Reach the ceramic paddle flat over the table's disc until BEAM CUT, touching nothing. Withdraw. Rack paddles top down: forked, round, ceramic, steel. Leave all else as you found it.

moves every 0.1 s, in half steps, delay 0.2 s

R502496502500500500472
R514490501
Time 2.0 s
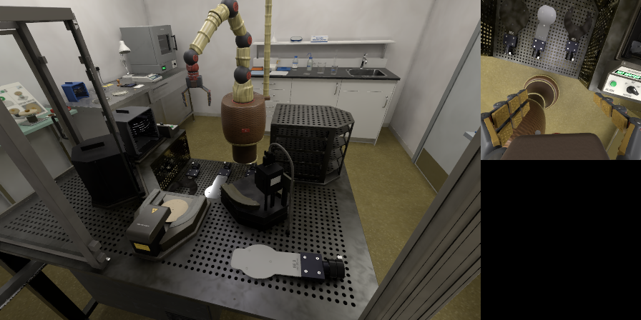C534 R429616581500600500400500495132e484489648

R531476496
R553460492
R571448489
R580442487
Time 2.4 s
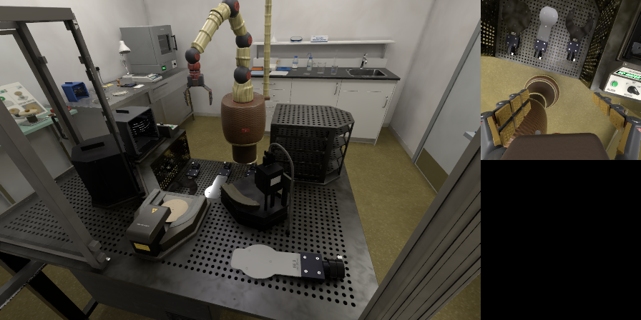C534 R433614580500600501400500495125e486488650

R584438486
R585436484
R585436484
R587436484
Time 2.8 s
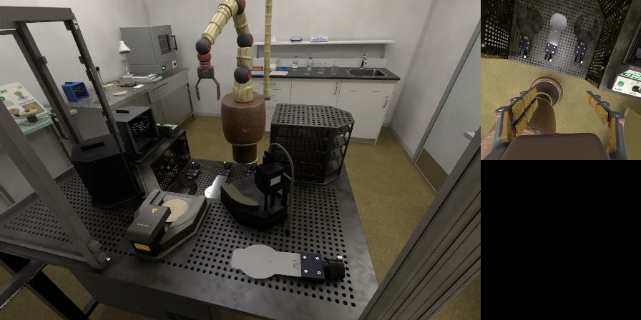C534 R450602577499600501400499495104e495485657

R587436484
R585436484
R585438484
R585436484
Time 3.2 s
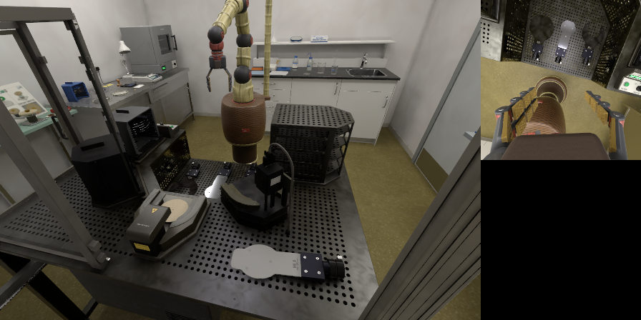C534 R468589573499600501400499495104e500483665

R584436486
R585436484498500498500
R585438484
R580438485
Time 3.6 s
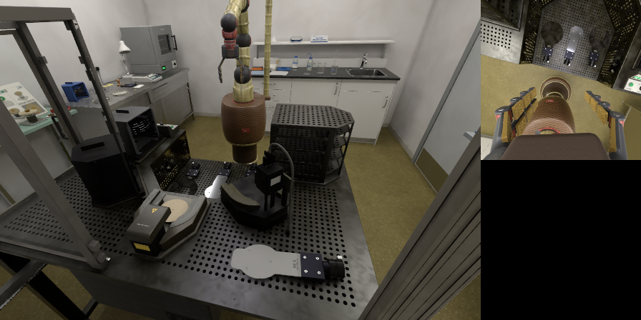C534 R486576569499600500400499495104e501482670

R574444486
R561452489
R544464492
R523478496
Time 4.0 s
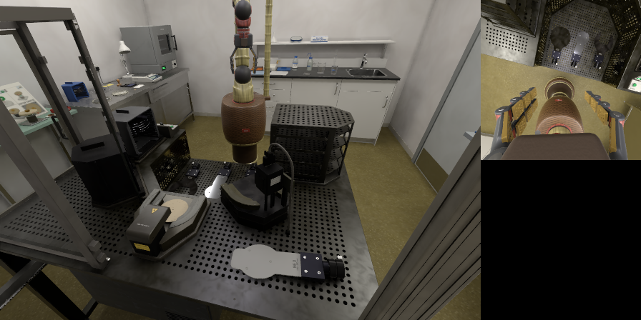C534 R503564565499600500400499495104e501482670

R508490500
hold
hold
hold
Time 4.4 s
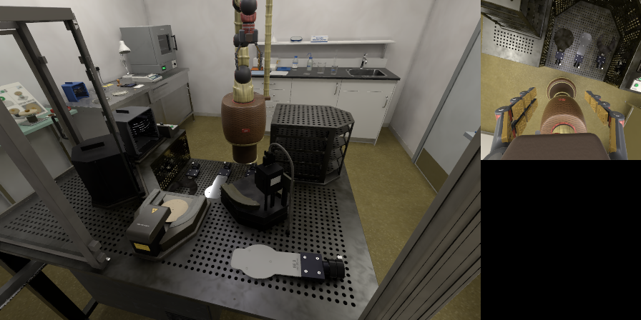C534 R508560564499600500400499495104e501481669

hold
R495496503
R495494503
R495494503
hold
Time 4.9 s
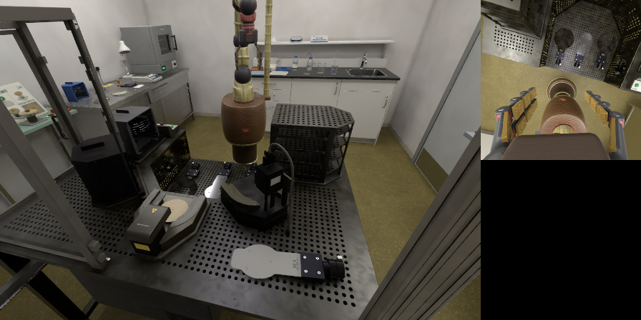C534 R508560564500600500400500495104e501481669

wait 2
B500501500
B501505499
B502510497
B503514496
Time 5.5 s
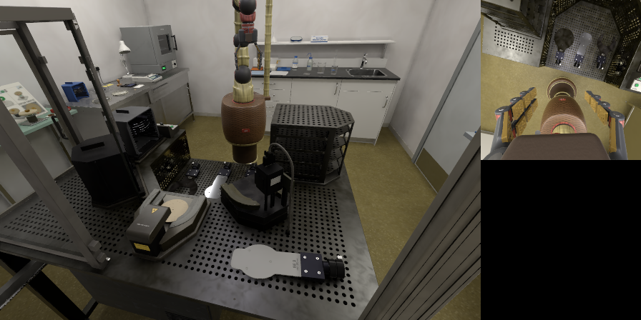C534 R508560564500600500400500495104e501481669

R504498503 B504519494
B505524493
B506529492
B507533491
